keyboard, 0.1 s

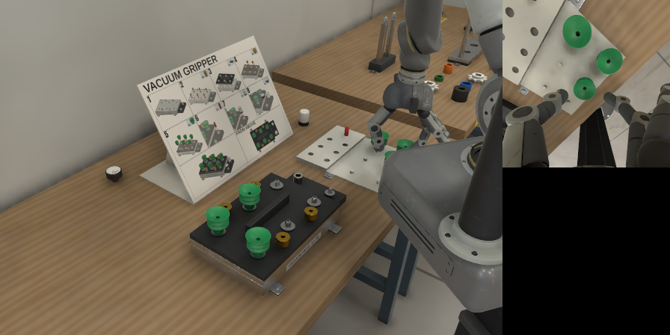R 371 626 1029, 0 100 0, 100 0 -4, 64, tips 0 -45 176, 30 125 157, 0 43 178, -30 121 160. Base. Camera 1510, 0 56 83, 100 0 0

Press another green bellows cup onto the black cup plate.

> a1 f9 x10
